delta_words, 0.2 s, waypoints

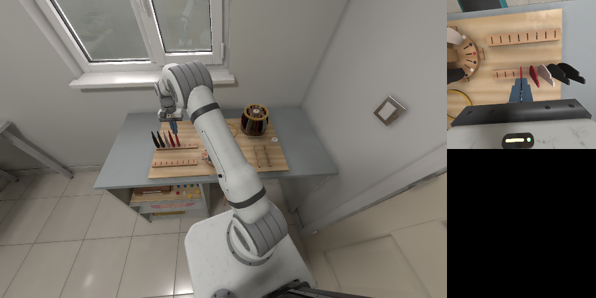R -260 613 605, 1 98 -19, -100 0 -7, 2. Base. Head -20 52. Camera 760, 0 78 62, 100 0 0

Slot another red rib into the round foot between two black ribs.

R right 3 up 35 near 2 tipaway 0 close 2
